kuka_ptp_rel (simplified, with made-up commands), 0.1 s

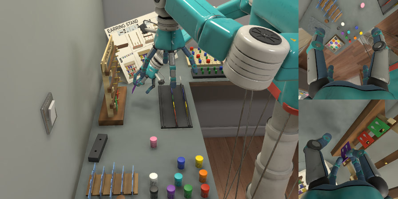R joints 30 57 -51 97 26 -53 66, 535 -372 115, 63 -6 -78, 76 -16 63, 56, tips 0 -58 123, 1 0 118, 0 11 124, -30 0 123. L joints 91 42 -62 92 -81 102 -19, 456 120 428, 0 0 -100, 1 -100 0, 126, tips 0 73 123, 73 0 123, 0 -73 123, -73 0 123. Torso joints 590. Base. Camera 560 861 812, -5 -84 -54, -100 8 -3

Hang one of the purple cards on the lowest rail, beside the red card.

R: PTP_REL {A1 1.87, A2 -1.76, A3 -0.48, A4 -4.22, A5 1.23, A6 1.46, A7 -1.79}
R: GRIP(40.5)
